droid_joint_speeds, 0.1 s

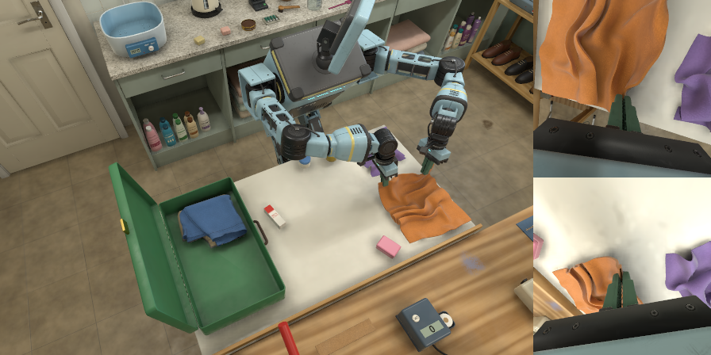R joints 133 7 -99 82 -89 74 -5, 565 47 80, 21 12 -97, -97 18 -19, 4. L joints 129 46 -94 96 -88 76 -39, 589 220 79, 19 -16 -97, -98 -2 -19, 3. Torso joints 321. Base. Camera 1114 -671 1240, -54 23 -81, 42 91 -3

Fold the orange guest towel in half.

[0.18, 0.15, 0.08, 0.31, -0.05, 0.03, 0.00, 1.00, 0.14, 0.07, 0.11, 0.16, 0.06, 0.11, -0.10, 1.00, 0.000, 0.000, 0.000, 0.00]
